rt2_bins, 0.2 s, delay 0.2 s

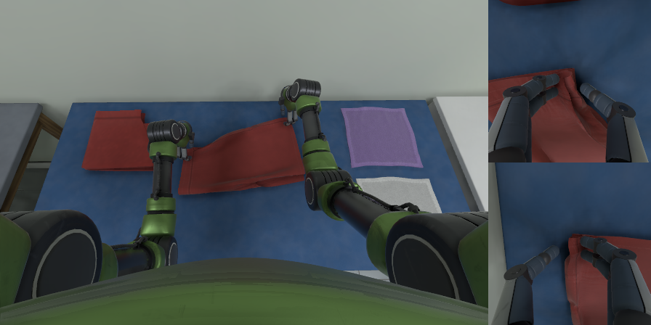R 666 -175 803, -4 0 -100, -94 -35 4, 32, tips 0 -25 146, 12 24 147, -12 24 147. L 506 219 806, -6 0 -100, 97 -26 -6, 32, tips 0 25 146, 12 -24 147, -12 -24 147. Base. Head 0 66. Camera 93 0 1626, 40 0 -91, 0 -100 0

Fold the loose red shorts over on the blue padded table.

0 136 130 128 128 126 128 191 128 128 128 128 127 128 128 128 128 136 128 128 128 125 128 191 128 128 128 128 128 128 128 128 128 128 128 128 128 128
